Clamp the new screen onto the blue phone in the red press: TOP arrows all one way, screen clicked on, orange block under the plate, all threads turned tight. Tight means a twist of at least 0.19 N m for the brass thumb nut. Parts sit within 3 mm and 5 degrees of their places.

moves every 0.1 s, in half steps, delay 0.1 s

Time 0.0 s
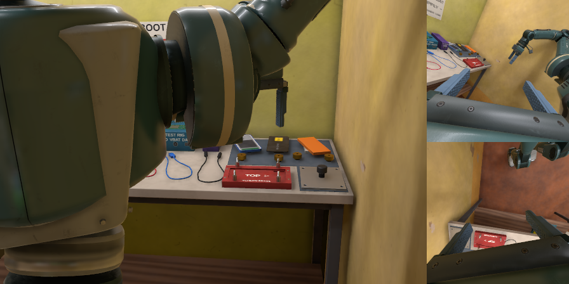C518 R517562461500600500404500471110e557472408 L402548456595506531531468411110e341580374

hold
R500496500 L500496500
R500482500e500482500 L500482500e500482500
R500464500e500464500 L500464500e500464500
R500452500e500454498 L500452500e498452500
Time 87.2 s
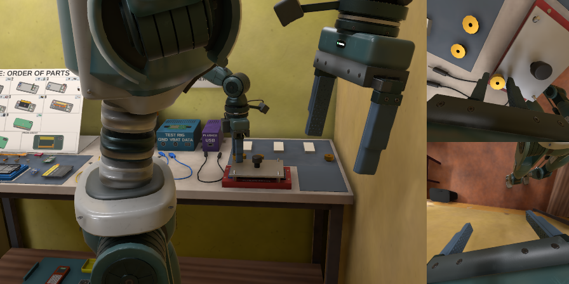C518 R533539367483599498478498598110e492450325 L513611541500600499515499401036e451523568

hold
L500496500500488500500
L500492502500472500500
L506486509500444500500
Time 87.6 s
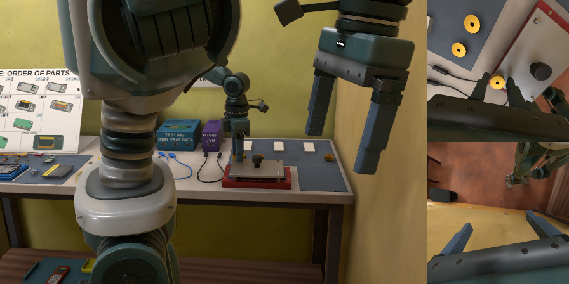C518 R533539367483599498478498598110e492450325 L513611541500600499521499402036e451523568

L514484515500420500503
L523488525500404500500
L531494534500394500500
L537500541500392500500
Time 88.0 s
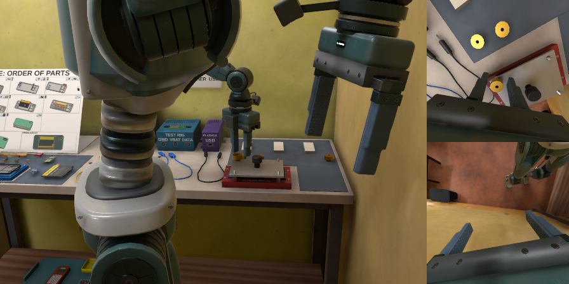C518 R533539367483599498478498598110e492450325 L517608545500600499572499430039e451523568

L540506546500390500500e508552484
L540512546500392500500
L540516546500390500500
L537520541500392500500
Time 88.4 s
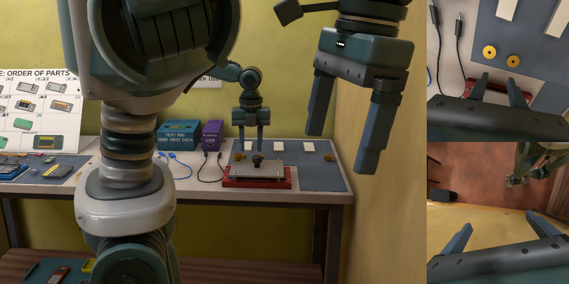C518 R533539367483599498478498598110e492450325 L525610555500600499600500502039e453532565

L531522534500394500500
L522520523502408500500
L514516515502422500500
L506512507502446500500
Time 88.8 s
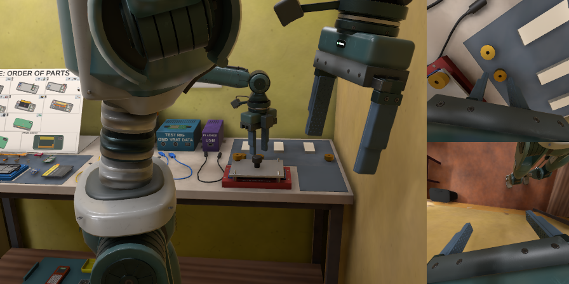C518 R533539367483599498478498598110e491450325 L531614562500600499569500572039e458543560

L501506504500466500500
L500504500500484500500
L500502500
hold
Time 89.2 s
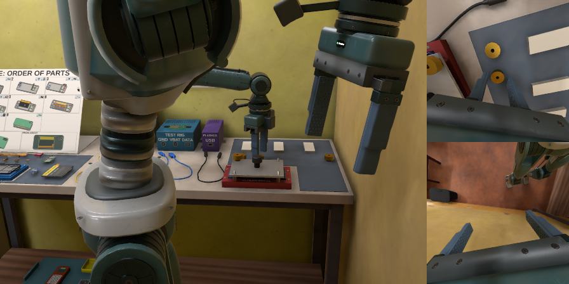C518 R533539367483599498478498598110e492450325 L532615562500600499557501582039e458545559

hold
L500506500
L500512498
L500518498
L500522500
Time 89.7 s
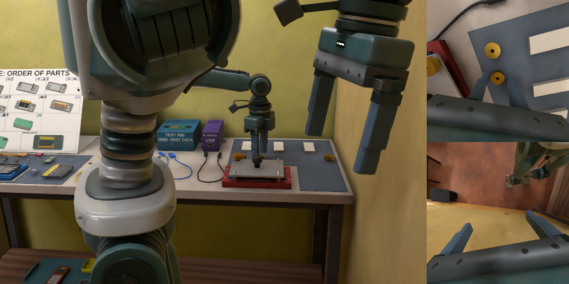C518 R533539367483599498478498598110e492450325 L532617562500600499557500582039e458546559

L500520500
L500512500
hold
hold
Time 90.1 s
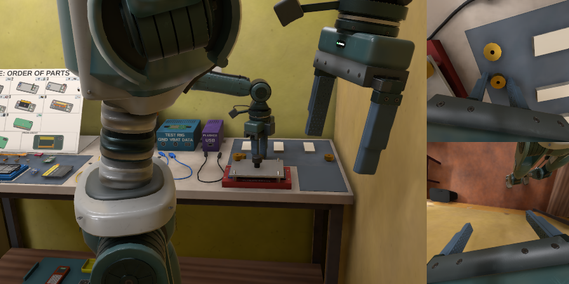C518 R533539367483599498478498598110e492450325 L531620562500600499557500582039e459547558

L500500500500500500485
hold
hold
hold
